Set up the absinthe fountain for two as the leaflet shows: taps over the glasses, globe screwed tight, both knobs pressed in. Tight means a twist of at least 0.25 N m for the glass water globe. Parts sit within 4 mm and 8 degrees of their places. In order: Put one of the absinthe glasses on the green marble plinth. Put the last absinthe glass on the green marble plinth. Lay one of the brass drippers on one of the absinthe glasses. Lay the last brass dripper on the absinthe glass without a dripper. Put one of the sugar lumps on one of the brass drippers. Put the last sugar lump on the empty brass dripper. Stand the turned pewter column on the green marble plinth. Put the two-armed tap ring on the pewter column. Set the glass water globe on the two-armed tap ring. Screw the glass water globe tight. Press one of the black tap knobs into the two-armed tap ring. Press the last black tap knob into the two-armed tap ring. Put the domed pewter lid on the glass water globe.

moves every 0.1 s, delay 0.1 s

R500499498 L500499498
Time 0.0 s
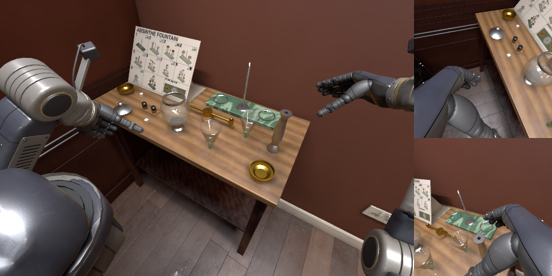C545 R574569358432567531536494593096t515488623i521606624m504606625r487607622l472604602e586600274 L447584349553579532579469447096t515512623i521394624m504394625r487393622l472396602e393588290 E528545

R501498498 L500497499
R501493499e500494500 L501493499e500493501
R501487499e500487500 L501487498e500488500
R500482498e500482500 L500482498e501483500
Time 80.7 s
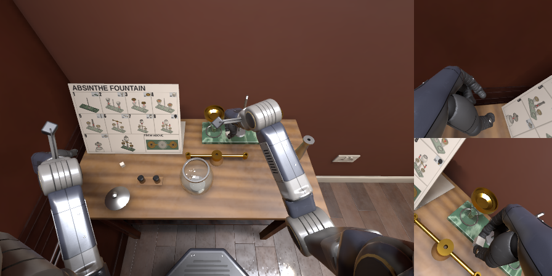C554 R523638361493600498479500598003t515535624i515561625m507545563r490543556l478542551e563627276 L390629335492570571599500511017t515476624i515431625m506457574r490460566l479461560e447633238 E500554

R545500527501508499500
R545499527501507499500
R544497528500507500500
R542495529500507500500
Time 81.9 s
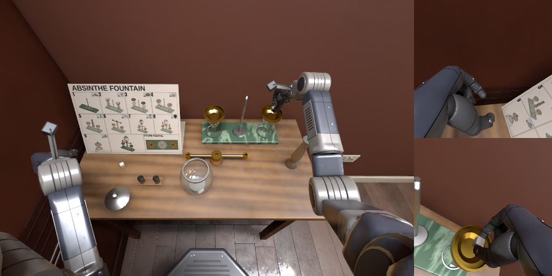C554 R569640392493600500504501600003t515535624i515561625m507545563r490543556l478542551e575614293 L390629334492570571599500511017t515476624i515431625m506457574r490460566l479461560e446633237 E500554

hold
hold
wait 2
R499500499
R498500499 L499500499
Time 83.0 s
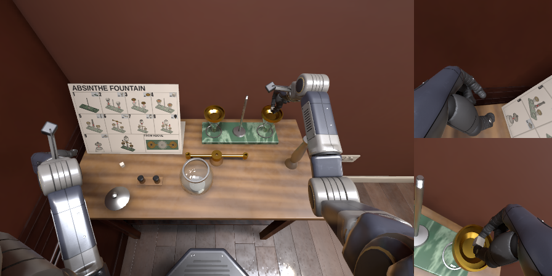C554 R569641392493600500505500600003t515535624i515561625m507545563r490543556l478542551e575614292 L390629335492570571599500511017t515476624i515431625m506457574r490460566l479461560e446633238 E500554

R501509498
R501511498
R501511499
R500509499
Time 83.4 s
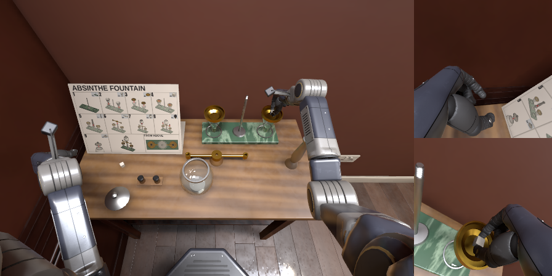C554 R569645392493600501505500600003t515535624i515561625m507545563r490543556l478542551e574616291 L390629335492570571599500511017t515476624i515431625m506457574r490460566l479461560e446633238 E500554

R499506499
R500504499
hold
hold
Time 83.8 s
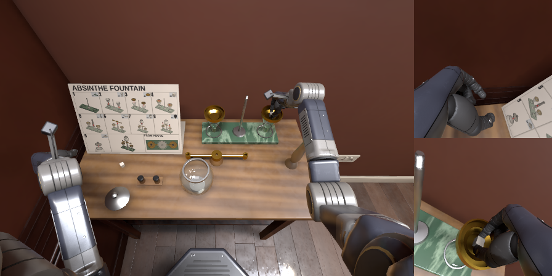C554 R569648392493600501505500600003t515535624i515561625m507545563r490543556l478542551e574616290 L390629335492570571599500511017t515476624i515431625m506457574r490460566l479461560e446633238 E500554

hold
Rt501505498i501494498
Rt501500500i500499500
Rt500499500i500502500
Rt500498500i500503500
Rt500497500i500504500
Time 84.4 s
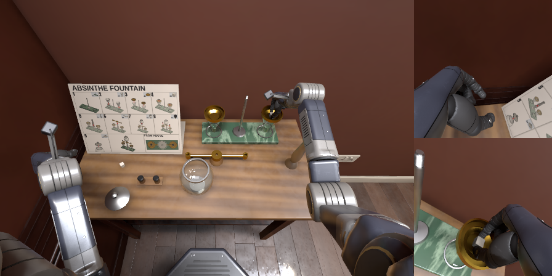C554 R569648392493600501505499600006t515533624i515562626m507545563r490543556l478542551e574617290 L390629335492570571599500511017t515476624i515431625m506457574r490460566l479461560e446633238 E500554

Rt500497500
Rt500497500m500500502r500499502l500499501
Rm500500504r500498506l501498505
Rm500497506r500499504l500499504
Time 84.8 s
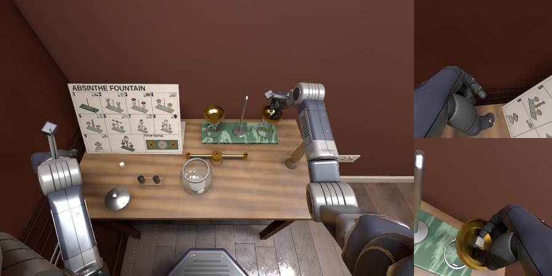C554 R569648392493600501505499600011t515530624i515566626m507545563r490543556l478542551e574617290 L390629335492570571599500511017t515476624i515431625m506457574r490460566l479461560e446633238 E500554

Rt500499500m500499507r500497504l501498504
Rm500501504r500498504l501498503
Rm500501504
Rl500500502
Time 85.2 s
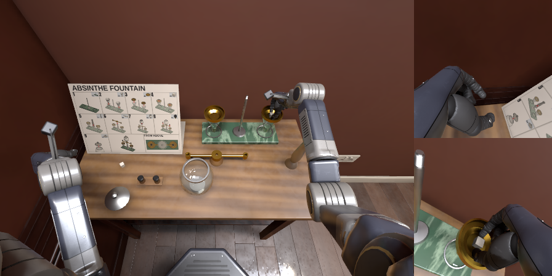C554 R569648392493600501505499600011t515529624i515566626m507544571r490540562l479539556e574616290 L390629335492570571599500511017t515476624i515431625m506457574r490460566l479461560e446633238 E500554

R500495499m499499503r500500502 L501502500499502500500
R500488499l500500501 L503506502497505501500
R501480497501502500500m500500501r500501501l500500501 L505511504495509502500
R503472494502505502500r500501501e506497501 L507516506494514503500
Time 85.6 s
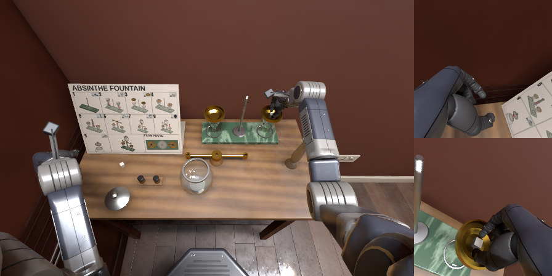C554 R569645392493600501505499600011t515528624i515566626m506543574r490539565l479539559e574616290 L391630335494572569600501508017t515476624i515431625m506457574r490460566l479461560e446633237 E500554

R504473491503509504500 L508519507493516503500
R504482488504513505500 L509520507492516504500
R504491483504515506500 L509520508492516504500
R507493479505515507500 L508519508492516503500
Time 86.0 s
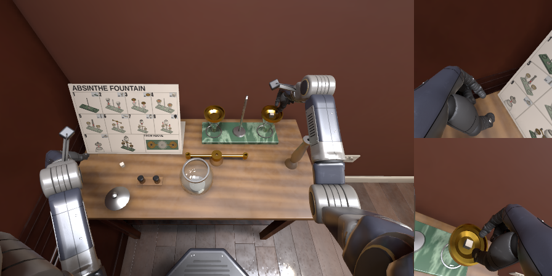C554 R571635389489599507519495598011t515528624i516566626m507543574r490540566l479539559e575618288 L395639338505579561599505485017t515476624i515431625m506457574r490460566l479461560e445632236 E500554

R511493473506515507500 L508519508492516503500
R514493468506515507500 L510520509492517503500
R517494463506514508500 L509520508492517504500
R519494460506514508500 L509519508492516504500
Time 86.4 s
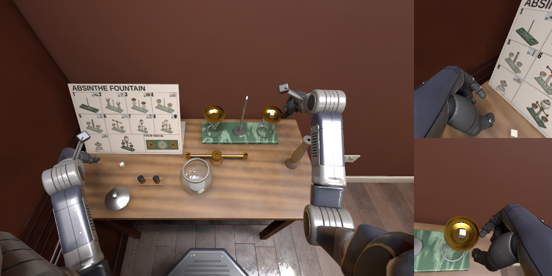C554 R575632378481596519542490590011t515528624i516566626m507543574r490540566l479539559e571625276 L399648342515587548591506459017t515476624i515431625m506457574r490460566l479461560e447633239 E500554

R520494458506514508500 L509519508492516503500
R520493456506514509500 L510520509492516503500
R521494456506513509500 L509520509492516504500
R520495457506513508500 L509520508492516504500
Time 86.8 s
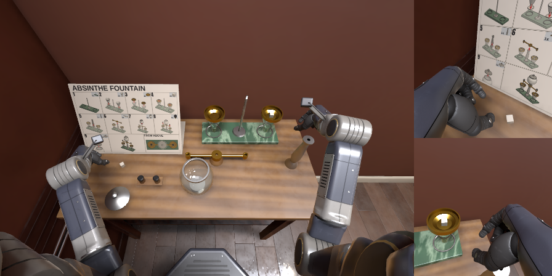C554 R583629360475591534562488577011t515528624i516566626m507543574r490540566l479539559e563632260 L404658346520593532578504437017t515476624i515431625m506457574r490460566l479461560e451634247 E500554

R519499459506514508500 L509517507493514503500
R517504463506514509500 L507513506495511503500
R515513468506514508500 L504508503497507502500
R513522473506514508500
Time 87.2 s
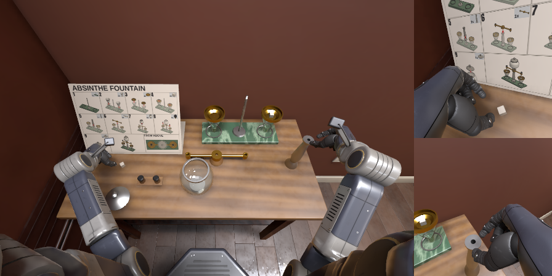C554 R591629343472583548579491561011t515528624i516566626m507543574r490540566l479539559e552634246 L407666349521596518563501422017t515476624i515431625m506457574r490460566l479461560e454633255 E500554

R510532479506514508500 L500500499
R507543486506514508500 L499499499500500500500
R504543491506513507500
R503534493504510505500
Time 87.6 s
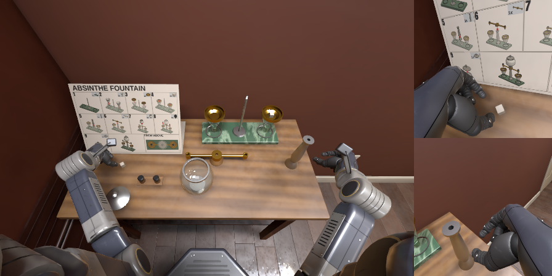C554 R596642335474574562591496542011t515528624i516566626m507543574r490540566l479539559e539631234 L408666349521597516561500420017t515476624i515431625m506457574r490460566l479461560e455633257 E500554

R502520496502506503500
R501508498
hold
hold
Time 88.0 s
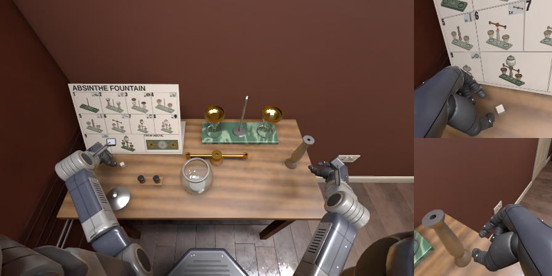C554 R597652333477570567595500533011t515528624i516566626m507543574r490540566l479539559e535629230 L408666349521597516561500420017t515476624i515431625m506457574r490460566l479461560e455633257 E500554

hold
L502509501
L505519502
L506524503
L505524503
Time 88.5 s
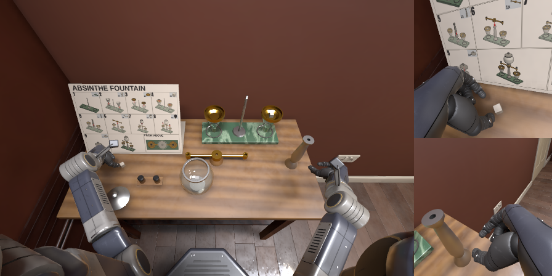C554 R597652333477570567595500533011t515528624i516566626m507543574r490540566l479539559e535629230 L409671350521597516560500420017t515476624i515431625m506457574r490460566l479461560e454633256 E500554

L504519503
L503512502
L502505500
L501501499
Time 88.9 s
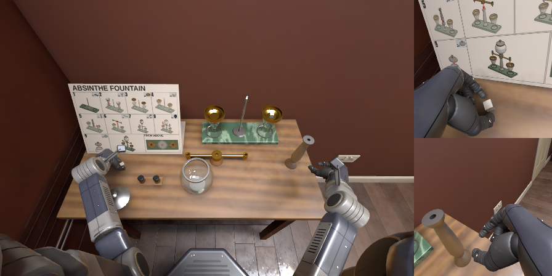C554 R597652333477570567594500533011t515528624i516566626m507543574r490540566l479539559e535629230 L411679352521597516561500420017t515476624i515431625m506457574r490460566l479461560e454633255 E500554

hold
Lt500497500i500503500
Lt500496500i500504500
Li500504500
Lt500497500i500504500
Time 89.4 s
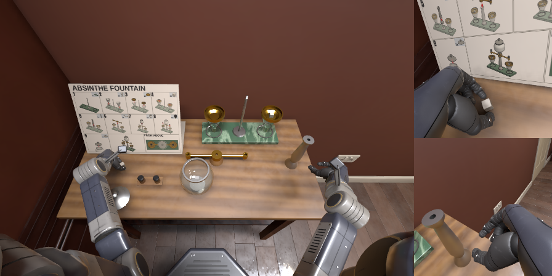C554 R597652333477570567594500533011t515528624i516566626m507543574r490540566l479539559e535629230 L411680352521597516561500420014t515474624i515433625m506457574r490460566l479461560e454633255 E500554

Lt500497500i500504500
Lt500497500i500504500
Lt500497500i500504500
Lt500497500i500504500
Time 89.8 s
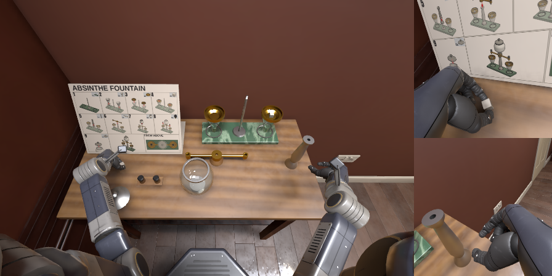C554 R597652333477570567594500533011t515528624i516566626m507543574r490540566l479539559e535629230 L411680352521597516561500420008t515470624i515438625m506457574r490460566l479461560e454633254 E500554

Lt500497500i501505500
Lt500501500i500501500
Lt501496499i501505498m500500499r500500499l500500499
Lt501491497i501509496m500500497r500500497l500500497
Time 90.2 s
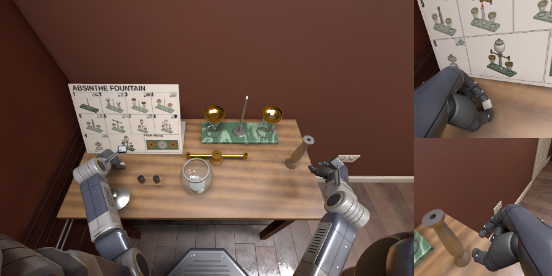C554 R597652333477570567594500533011t515528624i516566626m507543574r490540566l479539559e535629230 L411680352521597516561500420005t515469624i516440626m506457574r490460566l479461560e454633255 E500554

Lt501488497i502510497l501500497
Lm500500497r500500497
Lm500500497r500500497l501499498
Li501510496m500500497l501500498
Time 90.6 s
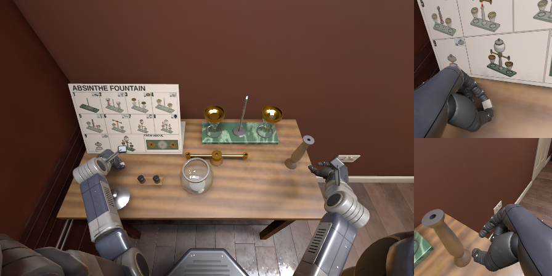C554 R597652333477570567594500533011t515528624i516566626m507543574r490540566l479539559e535629230 L411680352521597516561500420004t515467624i516441625m507457571r490460563l479461557e454633254 E500554

Lm500500497r500500497l500500498
Lm500500497r500500497l500500498
Rt500496501i500505501m499500504
Rt500484502i501517502m499501519 Lm500500497r500499497l500499498
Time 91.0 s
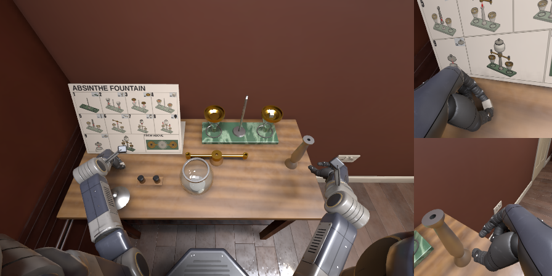C554 R597652333477570567594500533011t515528624i516566626m507543574r490540566l479539559e535629230 L411680352521597516561500420004t515467624i516441625m507456568r490460560l479460554e454633254 E500554

Rt500470501i504529501m498528544
Rt500466498i504531497m499553545
Rt500475496i506522496m501557528 Lm500499498r500499499l500499499
Rt500487497i505511497m502534507
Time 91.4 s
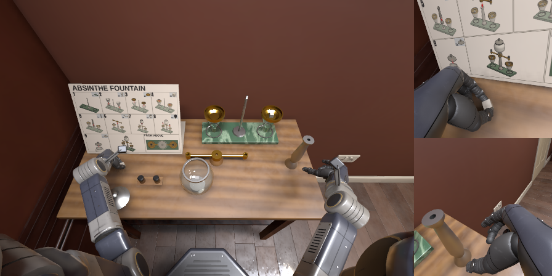C554 R597652333477570567594500533065t515501626i519594627m504567618r490540566l479539559e535629230 L411680352521597516561500420004t515467624i516441625m507456565r490459557l479459552e454633254 E500554

Rm502517500
Lr499499499
Rm500504500
Ri500501500
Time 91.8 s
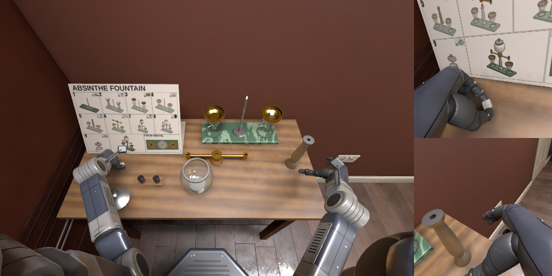C554 R597652333477570567594500533096t515488623i523605624m507605626r490540566l479539559e535629230 L411680352521597516561500420004t515467624i516441625m507455563r490458557l478458552e454633254 E500554

hold
hold
hold
Rt500509502i500496502m500496500 L500491499
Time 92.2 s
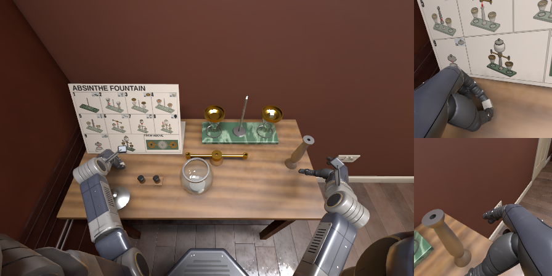C554 R597652333477570567594500533096t515488623i524606624m506606625r490540566l479539559e535629230 L411680352521597516561500420004t515467624i516441625m507455563r490458556l478458551e454633254 E500554

Rt500517501i500488501m500488499 L502481499e504500504
Rt500515501i500488501m500488500 L515474500500501500500e502500497
Rt500511500i500489500m500488500 L531470499500502500500
Ri500489500m500487501 L541470498500502500500
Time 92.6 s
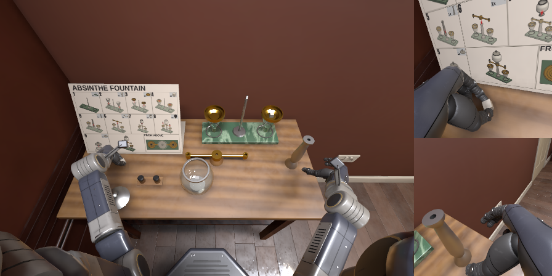C554 R597652333477570567595500533076t515504625i523594626m506595625r490540566l479539559e535629230 L415671352521597516560500420004t515467624i516441625m507455563r490458556l478458551e455633254 E500554

Rt500502500i500495500m500494500 L546473498499503500500
Rt500507500i500499500m500499500r500500499 L548475499499504500500
Rt500503500i500498500m500498500r499500500 L549475502500504500500
Ri500498500m500497500 L549477505500505499500
